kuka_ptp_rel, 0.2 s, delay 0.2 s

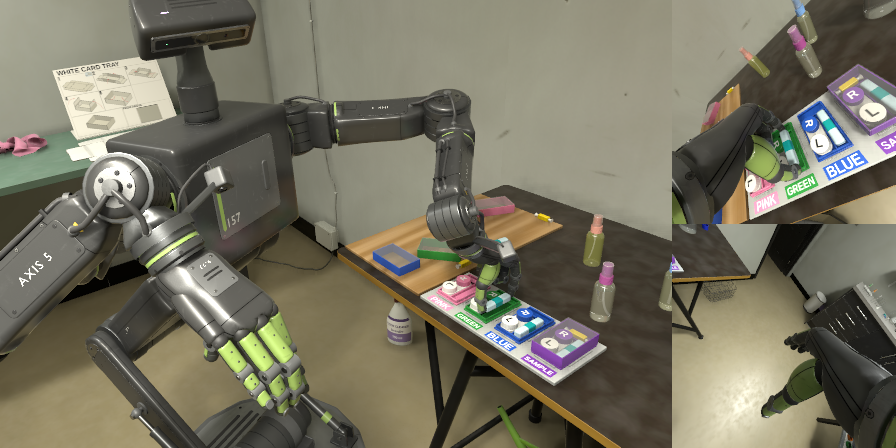R joints 47 74 -11 131 77 -99 42, 381 -328 248, 0 0 -100, 100 0 0, 96, tips 15 -12 123, 21 106 124, 4 106 125, -13 107 122, -28 104 102. L joints 93 30 -110 102 64 -100 138, 490 195 43, 0 1 -100, -42 -91 0, 40, tips 15 -9 125, 15 -84 126, 6 -45 65, -10 -42 57, -22 -41 52. Torso joints 299. Base. Camera 709 -628 620, -51 74 -44, 84 53 -8

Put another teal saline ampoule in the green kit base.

L: PTP_REL {A1 -0.42, A2 -0.05, A3 -0.16, A4 -0.21, A5 -0.38, A6 0.29, A7 0.10}
L: GRIP(24.7)
L: SET_index({index_x -0.7, index_y -1.1, index_z 0.1})
